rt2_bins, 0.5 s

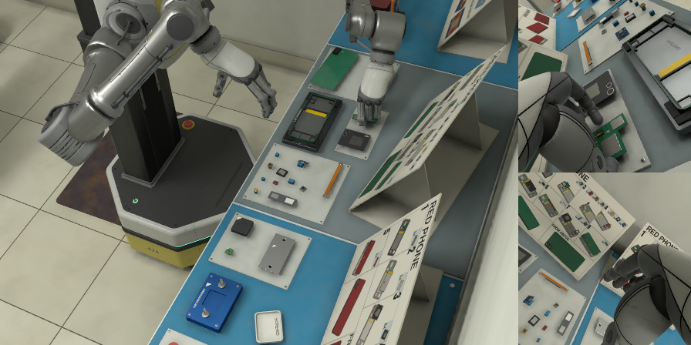R 508 -352 298, -1 -1 -100, 100 0 -1, 104, tips 9 -10 133, 25 112 135, 7 113 135, -11 113 131. L 687 -45 11, 0 0 -100, -9 100 0, 28, tips 15 -20 122, 16 -82 124, 7 -47 80, -11 -44 72. Camera 1024 -1226 1292, -31 55 -78, 91 42 -7

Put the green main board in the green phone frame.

0 128 128 128 128 128 128 0 128 128 128 128 128 128 128 128 128 128 128 128 128 128 128 128 128 128 206 129 123 127 129 134 127 128 128 126 128 128 126
